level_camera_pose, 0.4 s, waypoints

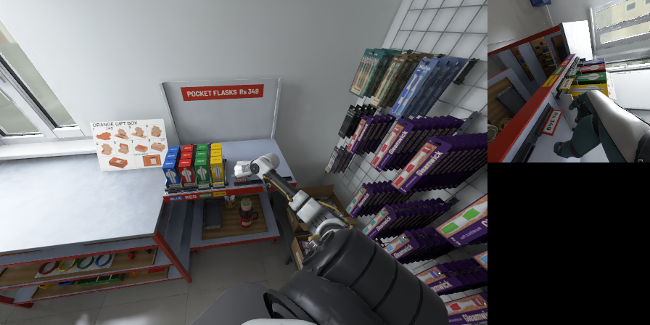R -13 605 605, -9 80 60, -99 0 -14, 47, tips 15 4 125, 15 89 125, 6 43 74, -10 41 66, -21 39 59. Base. Head -40 40. Camera 674, 0 65 76, 100 0 0
R497651401491580560401500486047t500500500i500500500m500500500r500500500l500500500 B500500500 E500500

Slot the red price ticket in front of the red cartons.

R497658401493580560401500487039t500504500i500493500 E501500
